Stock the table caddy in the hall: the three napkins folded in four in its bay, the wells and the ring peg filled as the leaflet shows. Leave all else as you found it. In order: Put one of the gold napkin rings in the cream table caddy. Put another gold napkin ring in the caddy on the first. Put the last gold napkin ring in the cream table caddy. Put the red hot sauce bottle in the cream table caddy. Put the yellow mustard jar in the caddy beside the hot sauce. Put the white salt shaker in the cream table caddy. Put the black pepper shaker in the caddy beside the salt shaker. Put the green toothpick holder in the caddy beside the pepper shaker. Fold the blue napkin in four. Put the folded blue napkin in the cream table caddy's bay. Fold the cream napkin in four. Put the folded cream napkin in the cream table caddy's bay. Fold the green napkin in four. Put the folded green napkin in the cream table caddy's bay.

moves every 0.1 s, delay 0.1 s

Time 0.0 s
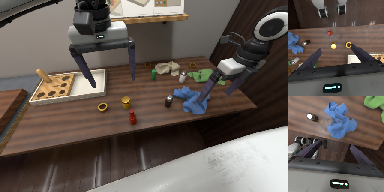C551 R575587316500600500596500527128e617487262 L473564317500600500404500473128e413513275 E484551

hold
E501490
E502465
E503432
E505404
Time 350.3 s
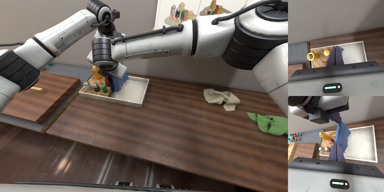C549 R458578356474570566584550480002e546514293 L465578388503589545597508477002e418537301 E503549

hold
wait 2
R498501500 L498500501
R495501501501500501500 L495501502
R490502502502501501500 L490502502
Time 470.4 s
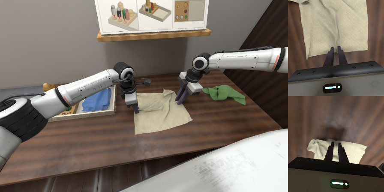C549 R551623344486599498528502404018e612529298 L490623329513599502515500401017e426553277 E481549

hold
R500504500501500500496 L499504500500500499495
hold
L499505500500500500500
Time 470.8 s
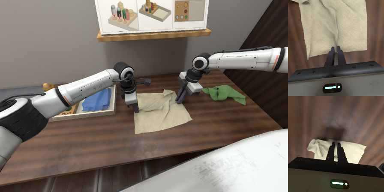C549 R551623344487599498528502404011e612529298 L490623329514599502515500401012e426553277 E481549

hold
R500503501500500500497 L500505500500500500496
R500504501499500500504
L499505501499500500497
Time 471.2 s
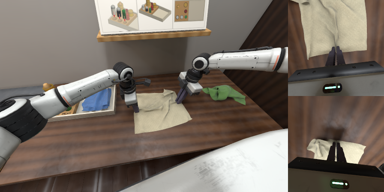C549 R551623344487599499528502404007e612529298 L490623329514599502514500401007e426554277 E481549

hold
R500504500501500501490
hold
R501504500
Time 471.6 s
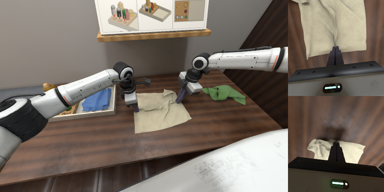C549 R551623344486599499528503404002e612529297 L490623329514599501514499401002e426554277 E481549

R501504500499500500500
hold
hold
hold
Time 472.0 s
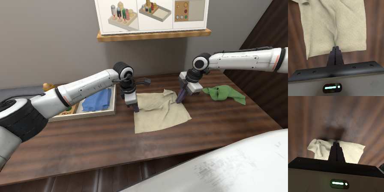C549 R551623344486599498528502404002e612529298 L490623329514599501514499401002e426554277 E481549

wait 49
R501500500 L499501501
R501496499 L498496501
R500487498 L498488500501500500500
R500479496 L498480498
R499476494500501501500 L496476496501500499500
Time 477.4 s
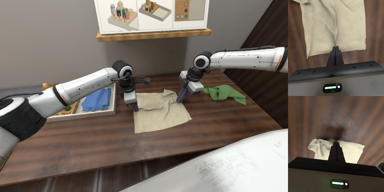C549 R552621343486599498528502404002e613528296 L490621329514599502514500401002e425552276 E481549

R498476493500502502500 L494475495502500498500
R496475491500502503500 L493475494502500498500
R495475490500502503500 L493476493501500498500
R495476489500503503500 L493476493501500497500
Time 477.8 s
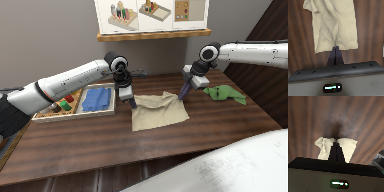C549 R550608339483598499525504403002e618527290 L487608326516599505514503401002e417547275 E481549

R495477489500503503500 L493477492501500497500
R494478488500502503500 L492477490501500498500
R493479486499502502500 L492478488501500498500
R493479484499502502500 L492480487501500497500
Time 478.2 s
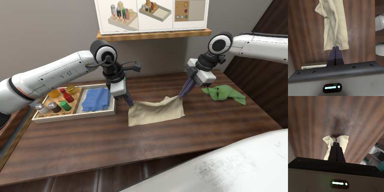C549 R548599335479598501522505402002e621527287 L484599323520598507515504401002e411544273 E481549

R492479484500502503500 L491480486501500497500
R492480484499502503500 L491480486500500498500
R493481484499501503500 L492480486500500498500
R493482483500501502500 L492482484501500498500
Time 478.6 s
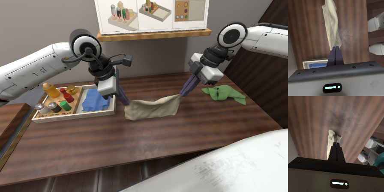C549 R545590328475597501518506402002e623526284 L480590317524597509515505401002e404541270 E481549

R493483481500501502500 L492483482501501498500
R493485479499501502500 L492485480500501498500
R493488478499501503500 L493488480500500498500
R494490478500501502500 L493490480
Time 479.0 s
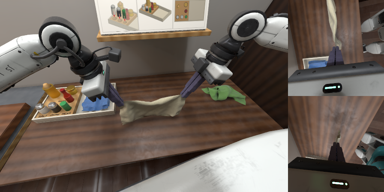C549 R541581318471596501516506401002e625527279 L476581308527596510515507401002e395539264 E481549

R495491480 L494491481501500499500
R497493485500500501500 L496493486
R498496491 L498496491500500499500
R499498496 L499498496
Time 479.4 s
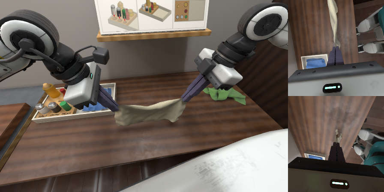C549 R540578311469595502515507401002e627528277 L474578301529595512515508401002e391538260 E481549

hold
hold
hold
hold
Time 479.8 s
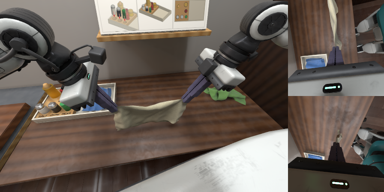C549 R539577310469595502515507401002e627528277 L473578300529595512515508401002e391539260 E481549

hold
hold
hold
hold
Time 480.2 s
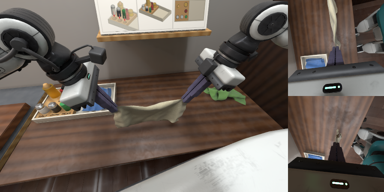C549 R539577310469595502515507401002e627528277 L473578300529595512515508401002e391539260 E481549

hold
hold
hold
hold
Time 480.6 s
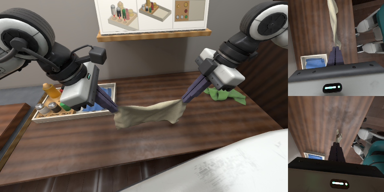C549 R539577310469595502515507401002e627528277 L473578300529595512515508401002e391539260 E481549

hold
hold
hold
hold
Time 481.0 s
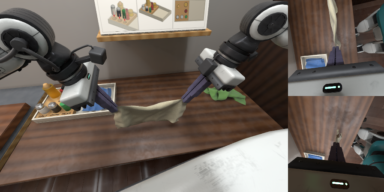C549 R539577310469595502515507401002e627528277 L473578300529595512515508401002e391539260 E481549

hold
hold
hold
hold
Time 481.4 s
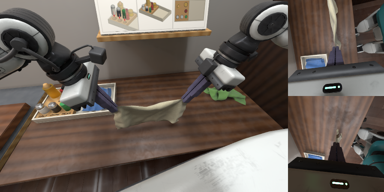C549 R539577310469595502515507401002e627528277 L473578300529595512515508401002e391539260 E481549

hold
hold
hold
hold
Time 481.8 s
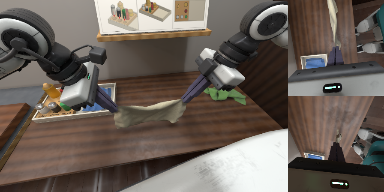C549 R539577310469595502515507401002e627528277 L473578300529595512515508401002e391539260 E481549

hold
hold
R500503500 L501503500
R501506500 L501506500
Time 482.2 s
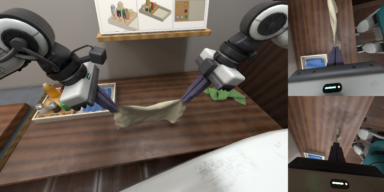C549 R539578310469595502515507401002e627528277 L473578300529595512515508401002e391539260 E481549

R503511501500501500500 L501510500500501501500
R505515502 L501514501
R505517504501500499500 L501516504500500502500
R503517506502500499500 L501517506500500502500
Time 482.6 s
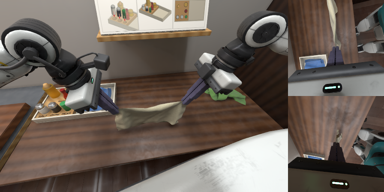C549 R540582311469595502514507401002e627529276 L474582301528595512514508401002e391541260 E481549

R501516509502501498500 L500517509501500502500
R500515512502501498500 L500515512502500502500
R499514514502500498500e494494508 L499514514501500502500
R498514515502500498500 L498514515501499502500
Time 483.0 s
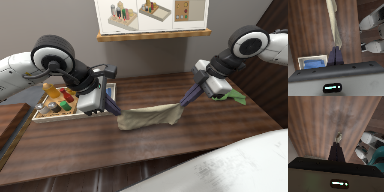C549 R541589314472596504514509401002e627530277 L474589305525596513514509401002e393543262 E481549

R497513515 L497514515501499502500
R498513514502501499500 L497513515501500502500
R498513515503501498500 L498513515502500503500
R498513515502500498500 L498513514
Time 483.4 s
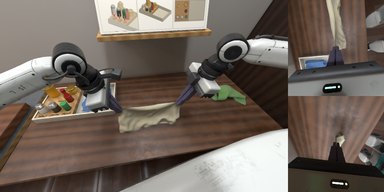C549 R540595321474596507514511402002e624528282 L473595311522597513514510402002e395545263 E481549

R497513515502500498500 L498513515501500502500
R497513515 L497513515501500502500
R498513515502501498500 L498513515501500502500
R498513515 L498513515501499503500
